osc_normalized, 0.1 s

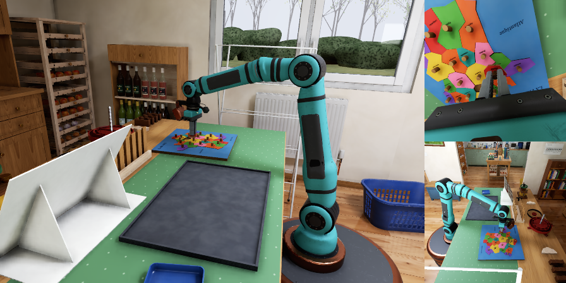R 680 -253 83, -1 0 -100, 26 97 0, 10. Camera 349 1089 527, 16 -93 -33, -98 -18 4

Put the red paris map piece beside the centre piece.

[0.063, -0.101, -0.006, 0.004, -0.005, 0.066, 0.99]
